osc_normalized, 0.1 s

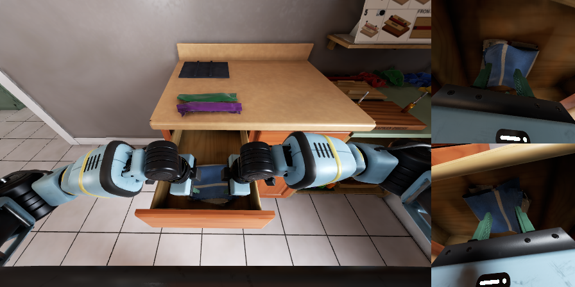R 438 -39 790, 21 25 -95, -97 -1 -22, 50. L 436 66 795, 22 -25 -94, 97 -5 24, 48. Base. Head 0 49. Camera 209 0 1256, 66 0 -75, 0 -100 0

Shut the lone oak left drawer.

[-0.002, -0.004, 0.027, 0.000, 0.000, 0.000, 0.10, -0.003, -0.003, 0.023, 0.014, -0.001, -0.012, 0.13, 0.000, 0.000, 0.000, 0.000, 0.000]
